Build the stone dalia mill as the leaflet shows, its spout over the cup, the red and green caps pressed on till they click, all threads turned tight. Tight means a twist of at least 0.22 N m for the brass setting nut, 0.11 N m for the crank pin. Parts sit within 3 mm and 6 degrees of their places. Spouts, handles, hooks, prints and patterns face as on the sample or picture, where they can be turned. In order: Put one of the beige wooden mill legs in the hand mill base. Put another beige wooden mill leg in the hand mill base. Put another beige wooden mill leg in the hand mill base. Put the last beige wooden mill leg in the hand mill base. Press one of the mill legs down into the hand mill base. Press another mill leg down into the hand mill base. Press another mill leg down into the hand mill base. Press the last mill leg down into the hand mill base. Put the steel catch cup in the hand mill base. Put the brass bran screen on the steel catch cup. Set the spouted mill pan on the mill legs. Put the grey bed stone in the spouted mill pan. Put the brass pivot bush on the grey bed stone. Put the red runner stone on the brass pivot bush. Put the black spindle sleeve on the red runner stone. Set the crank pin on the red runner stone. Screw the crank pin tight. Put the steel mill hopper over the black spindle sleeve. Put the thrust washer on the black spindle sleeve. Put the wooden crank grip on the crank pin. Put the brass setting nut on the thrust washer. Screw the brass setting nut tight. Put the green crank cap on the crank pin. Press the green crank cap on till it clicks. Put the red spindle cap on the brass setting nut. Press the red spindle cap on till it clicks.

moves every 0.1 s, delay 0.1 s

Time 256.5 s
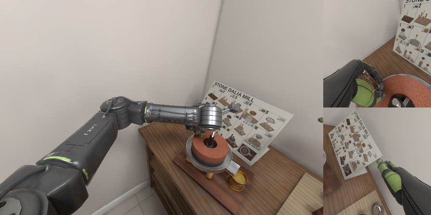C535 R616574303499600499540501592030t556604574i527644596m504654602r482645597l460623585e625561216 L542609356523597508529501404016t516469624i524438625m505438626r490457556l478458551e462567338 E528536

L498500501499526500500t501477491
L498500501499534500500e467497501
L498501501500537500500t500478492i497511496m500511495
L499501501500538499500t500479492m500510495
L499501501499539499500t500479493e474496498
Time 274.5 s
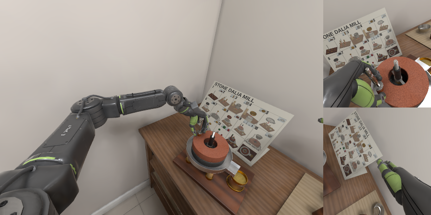C535 R616574303499600499540501592030t556604574i527644596m504654602r482645597l460623585e625561216 L542609356519595474419500441028t516475624i524432625m507432625r490459561l479461554e438566338 E528536

L498499498500462500500l500500502
L498499498500459500500r500500502
L499498498501457500500l501500502
L500498497501453500500
L501499497500451500500m500499500r500500502e544502503
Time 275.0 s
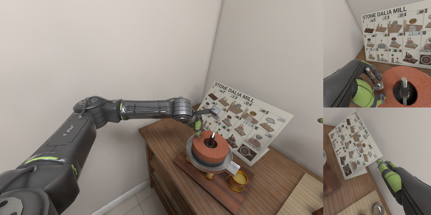C535 R616574303499600499540501592030t556604574i527644596m504654602r482645597l460623585e626561216 L542609356531595492474500403028t516475624i524432625m507432625r490459563l479461557e442567338 E528536

L501499497500450500500l500500502
L500499498501451501500
L500499497500468501500r500500501
L499499498500487501500l500500501
hold
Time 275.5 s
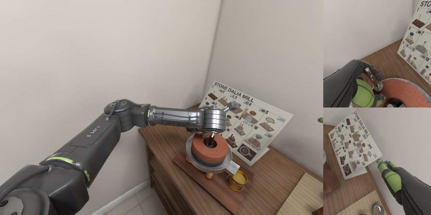C535 R616574303499600499540501592030t556604574i527644596m504654602r482645597l460623585e625561216 L543608356529594515546500411029t516475624i524432625m507431625r490459565l478461559e464569337 E528536

hold
hold
hold
L500499499500501500500t499496500i500503500m500504500
L499499500500502500500
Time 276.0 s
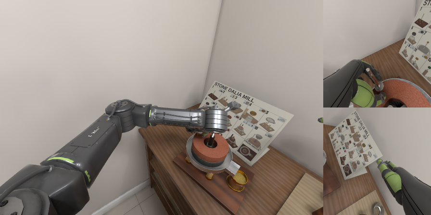C535 R616574303499600499540501592030t556604574i527644596m504654602r482645597l460623585e625561216 L543609356528595515547501412029t516475624i524432625m507431625r490459566l478461559e465569337 E528536

Li500503500m500504500
L498499500500503500500t500497500i500504500m500499500
L498499500500512500500t500497500
L498499500499523500500t500501500i500499500m499500500e473494504
L497500501499536500500t501489497i499504498m499507498r500500499l501499499
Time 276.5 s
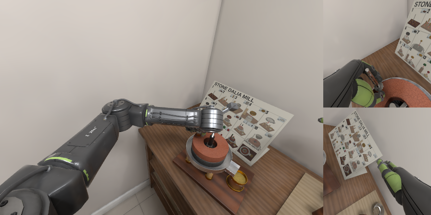C535 R616574303499600499540501592030t556604574i527644596m504654602r482645597l460623585e625561216 L543609356530595511534501406021t515471624i524436625m507433625r490459566l478461559e462569337 E528536

L497499502499545499500t502478492i498511496m499513495r500500497l501499498
L498499502499549499500t504468486i498516494m500516493l501499497e454495499
L498499502500549499500t503468486i498516495r500500497
L499499501500544499500t502469486i498516495m500515494r500500497l501500498e474493497
L499499501499539499500m499516494l500500498
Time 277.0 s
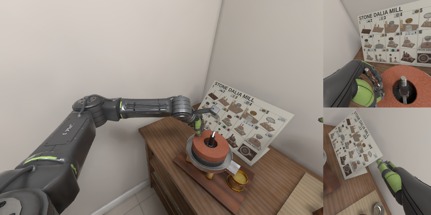C535 R616574303499600499540501592030t556604574i527644596m504654602r482645597l460623585e626561216 L543609356527595483447500415016t517467623i524436625m507436624r490459562l479460556e439565338 E528536

L500499501499537499500r500500497l500500498
L500499501500536499500i497516494l500500498
L501499501500536499500
L501499500500538500500m499516493r500499497l500499498
L501499500500541500500
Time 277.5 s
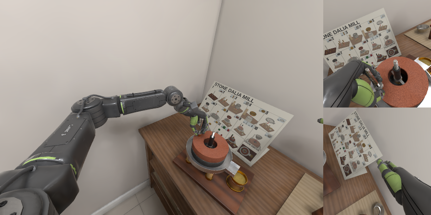C535 R616574303499600499540501592030t556604574i527644596m504654602r482645597l460623585e626561216 L543609357510595470406500467016t516467623i524437625m506436625r490459559l479460553e443567338 E528536

L501499500499542500500
L501498499499542500500r500499499l500499499
L501498499500541500500
L500498498500528499500
L499498498501512499500
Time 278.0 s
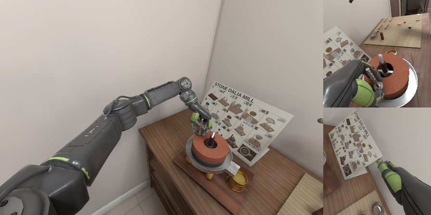C536 R616574303499600499540501592030t556604574i527644596m504654602r482645597l460623585e625561216 L543609357489594469406500533016t516468624i523437625m505437624r490458557l478459551e465568337 E528536

L499498498501503500500
hold
hold
L499499499501499500500t501472488i498514495m500514494r500499499
L499499499502496500500t500486496i499506498m500506498
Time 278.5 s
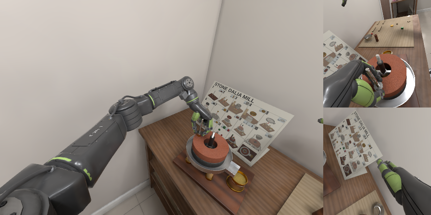C536 R616574303499600499540501592030t556604574i527644596m504654602r482645597l460623585e625561215 L543609357488595470408501538016t516468624i523437625m505437624r490458556l478458551e469568336 E528536

L499499499502487500500t500501500i500499500m500499500r500501500
L498499500501477500500t500502500i500497500m500497500r500501501
L497500500500465500500t501503499i500495500m500495500
L496500499500457500500e448499502
L496499498500457500500i500499500m500499500
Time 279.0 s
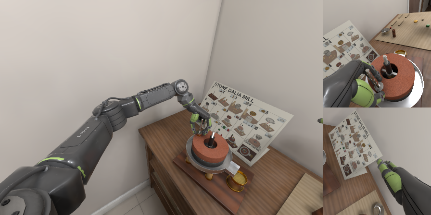C535 R616574303499600499540501592030t556604574i527644596m504654602r482645597l460623585e625561216 L543609357503595469401500490025t516472623i524433625m505432624r490458557l478458551e449569338 E528536

L497498498500460500500t500503500r500500501l500501501
L498498498500462499500t499503501i500500501r500502503l500501504
L498499497500463499500i500499501m501499501r500501506l500501503e485496498
L499499497500464500500l501501506
L499500498500463501500i500499500r500501503l501501504
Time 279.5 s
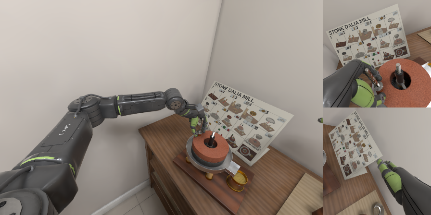C535 R616574303499600499540501592030t556604574i527644596m504654602r482645597l460623585e625561216 L543609356522595478431500428029t515475624i524432626m506432625r490459562l478460555e438566338 E528536

L499499498500460500500r500500502l501501504
L499498498501456500500r500500502
L500498498501453500500r500500502
L500498498500451500500r500500502e546502502
L501499497500450500500
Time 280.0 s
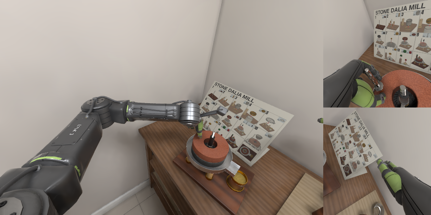C535 R616574303499600499540501592030t556604574i527644596m504654602r482645597l460623585e625561216 L543609356532595498495500400029t515476624i524431625m506431625r490460565l479461559e447567338 E528536

L500499497501454501500
L499499497500472501500
L499499499500490501500
hold
hold
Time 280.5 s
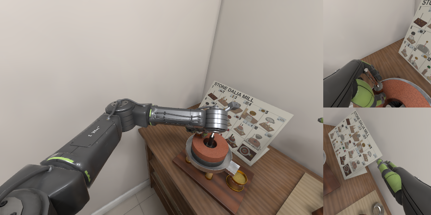C535 R616574303499600499540501592030t556604574i527644596m504654602r482645597l460623585e625561216 L543609356528595515546500411029t515476624i524431625m506431625r490460566l479461559e465569337 E528536

hold
Lt500499500i500502500m500501500
Lt500495500i500505500m500505500
L498499500500501500500i500505500
L498499500t500496500i500506500m500505500
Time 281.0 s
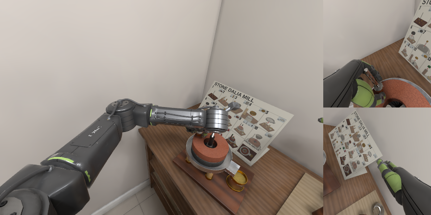C535 R616574303499600499540501592030t556604574i527644596m504654602r482645597l460623585e625561216 L543609356527595515546501411023t515472624i524435626m506434626r490460566l479461559e465569337 E528536

L498499499500503499500t500496500i500505500m500500499
L498499499500512499500t500495499i500503499m500504499e486494503
L498499500499524500500t501481494i498509497m500510496r500500498l500500498
L498499501499536500500t502476491i498512495m499514494r500500497
L498499502499545500500l501500497
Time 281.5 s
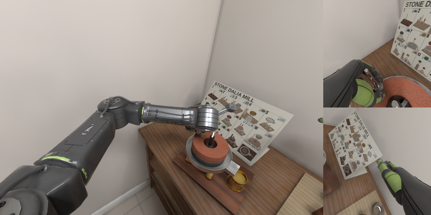C535 R616574303499600499540501592030t556604574i527644596m504654602r482645597l460623585e625561216 L543609356530595507522500403018t516469624i524438625m506435625r490460565l479461558e459567338 E528536

L498499502500549500500t502474490i498513495m499515494r500500497e456496499
L498499502500549499500t502471487i498514494m500515493r500500497l501499497
L498499501499545499500t503468485i497516494m500517493e475491498
L499500501499539499500r500500497l500500498
L500499502500536499500t502469486l500500498
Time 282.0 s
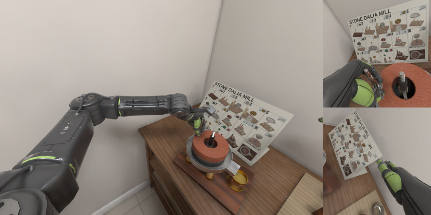C535 R616573303499600499540501592030t556604574i527644596m504654602r482645597l460623585e625561216 L543608356523595480436499423016t516468624i524438625m506436625r491460560l479460554e439563338 E528536

L500499502500536499500t502470486r499499497l500500498
L500499501500536500500t501471487i498515494m500516493l500499498
L500499501499537500500t501472488m500515494
L501499501499539500500t501473489i498514495m500514494r500499499l500499499e535520500
L501499501499541500500t500474489i497513495m499514494r500499499
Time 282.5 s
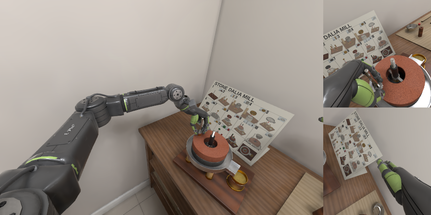C535 R616573303499600499540501592030t556604574i527644596m504654602r482645597l460623585e625561216 L543608357508595470404500474016t517469624i524439625m507436625r490459557l479459552e443566338 E528536

L501499500499541500500l500499499
L501499499500540500500t500475490i498512496m499513495r500499499
L500498499500530500500
L499498499500515500500t500473488i498513495m499514494r500498499
hold
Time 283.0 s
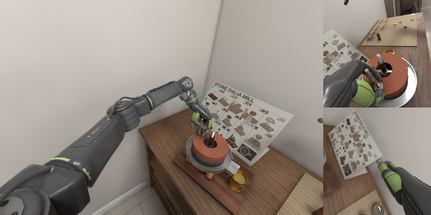C535 R616574303499600499540501592030t556604574i527644596m504654602r482645597l460623585e625561216 L543609357489595471407500537016t516469624i524439625m506437625r490458556l478458551e467569337 E528536

hold
Lt500475490m500513495
L499498500499499501500t500488496i499506498m500506498
L499498500498497501500t500501500i501500500m501500500
L498498500499488501500t500502500i500498500m500498500
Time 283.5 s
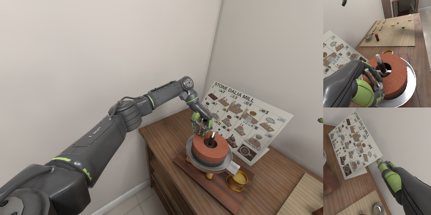C535 R616574303499600499540501592030t556604574i527644596m504654602r482645597l460623585e625561216 L543609357489595470407501536018t516470624i524438625m505436625r490457556l478458551e469569336 E528536

L497499500500477501500t500504500i500496500m500496500
L496499500500465501500i499495500m499495500
L495499498500457500500m500498500e447502502
L496499497500457499500t500502500m500499500r500501502l500501502e453495500
L497498497500460499500t499502500i500499500m501500500r500502506l500501503
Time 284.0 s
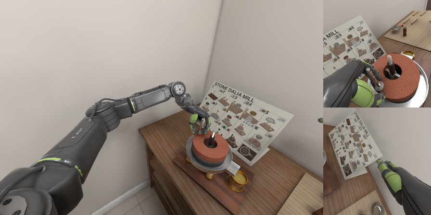C535 R616574303499600499540501592030t556604574i527644596m504654602r482645597l460623585e626561216 L542609357508595469403500474027t516474624i524432625m505432625r490457556l478458551e445570338 E528536

L499498497500461500500l500501503
L499499497500462500500e487498498
L499499497500463500500i500499500r500500502l500500502
L499499498500460500500r500500502
L499499498500457500500l501502503
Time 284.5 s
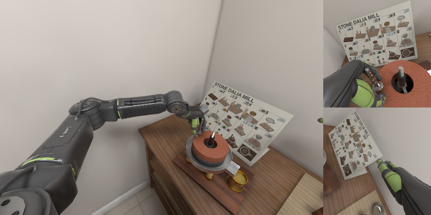C535 R616574303499600499540501592030t556604574i527644596m504654602r482645597l460623585e625561216 L542609356524595480437500422029t515475624i524432625m506432625r490459562l478459555e438569337 E528536

L499498497500454500500r500500502l501502503
L500499497501451500500t500500501r500500502l501501503
L501499497501450500500e550504501
L501499497500449500500r500501501l500500502
L500498497500459501500r500501501l500500501
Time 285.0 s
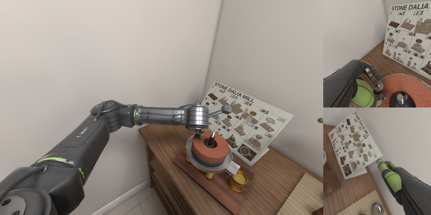C535 R616574303499600499540501592030t556604574i527644596m504654602r482645597l460623585e625561216 L543609356532594506520500402029t515476625i524431625m506432625r490459565l479461559e453571338 E528536

L499499498500479501500
L498499499500493501500
hold
hold
L499499500500501500500t500494500i500504500m500505500
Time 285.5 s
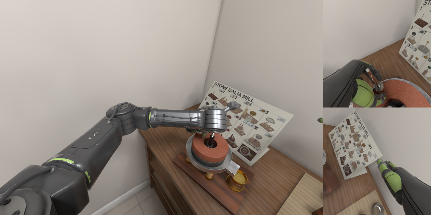C535 R616574303499600499540501592030t556604574i527644596m504654602r482645597l460623585e625561216 L543609356528595515547500412029t515475625i524431625m506432625r490460566l479461559e466572336 E528536

L500499500500502500500
L499499500500502500500t500494500i500504500m500505500
L498499499500504500500t500495500i500504500m501500500
L498499499500512500500t500500499i500504500e486495503
L498500501500523500500t499498499i500499500m500501499
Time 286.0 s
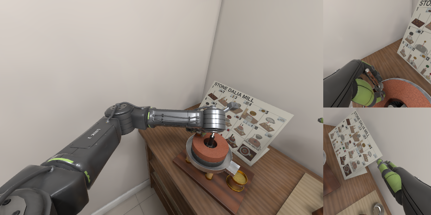C535 R616574303499600499540501592030t556604574i527644596m504654602r482645597l460623585e625561216 L543609356529595514541500409020t516470625i524436625m507434626r490460566l479461559e464572337 E528536

L498500502499535500500t500486495i499506498m499509497r500500499l500500499
L497500502499545500500t502473491i498511496m499514495r500500497l501500497
L497499502499549499500t504463484i498517494m499518493e453495499
L498499502499549499500t503464484r500500497
L499499502500546499500m499517492r500500497l501500497e474490498
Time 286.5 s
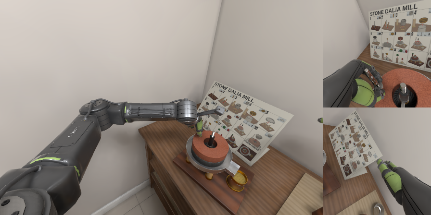C535 R616574303499600499540501592030t556604574i527644596m504654602r482645597l460623585e625561216 L543609356530595490470499405016t518467624i524437625m506436625r490460563l479461557e445570338 E528536

L499499502500541499500t501467484
L500499502499538499500t500470486i497514495m500516493r500500497
L500499502499537499500t500472488i497513495m501514494r500500497l500500498
L500499502500537499500t499473489i497512496m501513495
L500499501500539499500t499474489i497511496r499499498l500499498
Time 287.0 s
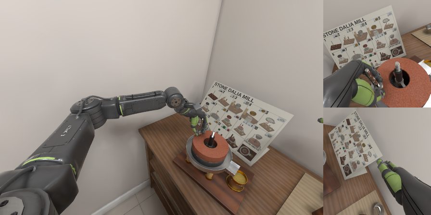C535 R616574303499600499540501592030t556604574i527644596m504654602r482645597l460623585e625561216 L543609357516595472413500450016t517468624i524438625m506436625r491460559l479461553e439567338 E528536

L501499501499542500500t499475490i498511496m499512495
L501499501499542500500r499499499l500499499
L501499500499540500500t498476490i498511496r500499499l500499499
L501499500500538500500
L500498499500526500500t498475490r500499499l500499499
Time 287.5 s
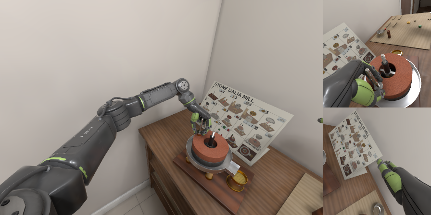C535 R616574303499600499540501592030t556604574i527644596m504654602r482645597l460623585e625561216 L543609357491595469404500529016t517468624i524438625m505437625r490458557l479459551e465569337 E528536

L499498499499511500500t498472489i498513496m500513495r500499499
Lt499470487i498513495m500514494l500499500
Lr500499499
Lt499475490i498511496m500512495
L499498500501499501500t499489497i499505499m500505499
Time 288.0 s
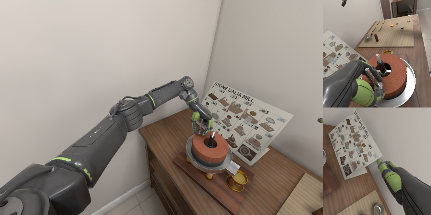C535 R616574303499600499540501592030t556604574i527644596m504654602r482645597l460623585e625561216 L543609357488595470408501538016t517468624i524438625m505436625r490457556l478458551e470568336 E528536

L499498500501498500500t500501500i500499500m500499500r500501500
L499499500501490500500t500503500i500497500m500497500
L498499500500479501500t500504500i500495500m500495500e469503504
L497499500500467501500t499505499i500494500m500494500r500501502l500501501
L496499499500458500500t498505499i500496500m501498500r500501506l501502505
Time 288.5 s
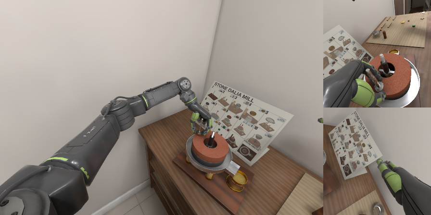C535 R616574303499600499540501592030t556604574i527644596m504654602r482645597l460623585e625561216 L543609357494595469402499517024t517472625i524434625m505432625r490458556l478458551e462569337 E528536

L496499497500456499500t498503500i500499500m501500500r500501505l500501503
L496498497500459499500t499501500l501501506e463491499
L498498497500462499500r500500502
L499499497500463500500t500499500r500500502
L499499497500463500500r500500502l500500502e494498499
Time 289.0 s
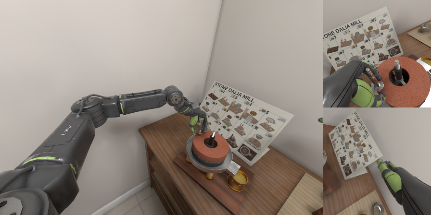C535 R616574303499600499540501592030t556604574i527644596m504654602r482645597l460623585e626561216 L543609357519595475420500440030t515476624i524432625m506431625r490459563l479460558e439565338 E528536

L499499498500462500500r500500502
L499499498500459500500r500500502
L499499498500457500500r500500502
L500498497501453500500
L501498497501450500500e546504502
